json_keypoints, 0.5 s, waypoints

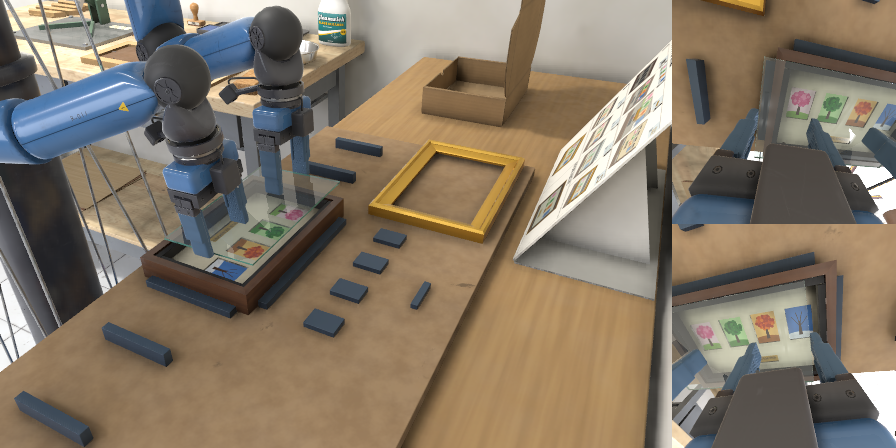R 433 -63 80, 5 9 -99, 0 -100 -9, 72. L 434 112 81, 5 -6 -100, 0 -100 6, 71. Base. Camera 886 -563 515, -40 74 -55, 88 47 -2
{"right": {"points": [426.4, -74.4, 199.2, 432.7, -17.7, 84.1, 432.4, -109.2, 75.7]}, "left": {"points": [428.0, 118.3, 200.9, 433.6, 66.1, 83.8, 433.8, 156.9, 78.7]}, "base": [0.0, 0.0, 0.000]}

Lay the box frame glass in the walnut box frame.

{"right": {"points": [426.7, -95.1, 196.4, 433.4, -38.5, 81.5, 433.2, -128.6, 72.8]}, "left": {"points": [428.9, 95.3, 198.9, 434.8, 41.8, 82.7, 434.9, 131.2, 76.1]}, "base": [0.0, 0.1, 0.000]}
